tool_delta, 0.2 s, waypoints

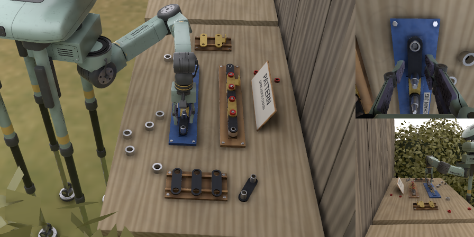R 16 1070 1151, 0 100 0, -100 0 6, 42. Base. Camera 1125, 0 68 73, 100 1 0

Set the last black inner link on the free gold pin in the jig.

R508495461500500501504 B500500500
